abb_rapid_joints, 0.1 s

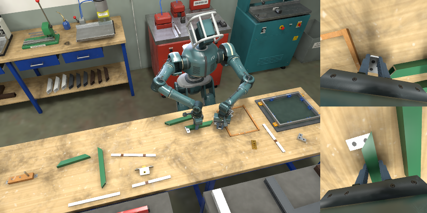R joints 104 36 -118 97 -81 70 146, 480 -175 916, 1 0 -100, -100 0 -1, 30. L joints 84 5 -89 63 85 -87 33, 534 -13 917, 0 -2 -100, -43 -90 2, 22. Torso joints 395. Base. Camera 1442 -589 2250, -67 11 -73, 22 97 -5
T_ROB_R: MoveAbsJ [104.0,36.4,-117.7,97.0,-81.1,69.7,146.4], vmax, fine, tool0;
T_ROB_R: g_MoveTo 29.6;
T_ROB_L: MoveAbsJ [83.9,4.9,-88.9,63.1,84.7,-86.6,32.7], vmax, fine, tool0;
T_ROB_L: g_MoveTo 22.2;
Set_torso [395.5];
Set_base [0.0,0.0,0.0];

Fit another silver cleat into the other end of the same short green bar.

T_ROB_R: MoveAbsJ [103.8,36.3,-117.8,96.9,-81.3,69.5,146.3], vmax, fine, tool0;
T_ROB_R: g_MoveTo 0.0;
T_ROB_L: MoveAbsJ [83.6,5.2,-88.9,63.4,84.6,-86.1,33.0], vmax, fine, tool0;
T_ROB_L: g_MoveTo 0.9;
Set_base [0.0,0.1,0.0];
